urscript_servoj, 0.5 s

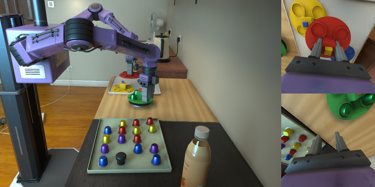R joints 114 32 53 84 90 83 -125, 573 -194 92, 0 1 -100, 62 78 1, 42. L joints 131 36 39 104 -41 -74 58, 498 202 102, 0 1 -100, 17 99 1, 38. Torso joints 647. Base. Camera 458 -1099 490, 8 92 -38, 100 -7 3
servoj([1.9940, 0.5663, 0.9226, 1.4628, 1.5782, 1.4481, -2.1842]) # right
rq_move(141) # right
servoj([2.2801, 0.6282, 0.6804, 1.8225, -0.7175, -1.2840, 1.0038]) # left
rq_move(153) # left
set_torso([0.647])
set_base([0.000, 0.000, 0.0000])

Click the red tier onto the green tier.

servoj([1.9686, 0.7361, 0.8454, 1.4381, 1.5500, 1.3993, -2.3509]) # right
servoj([2.1393, 0.2613, 0.8857, 1.4566, -0.5146, -1.4196, 0.9485]) # left
rq_move(185) # left
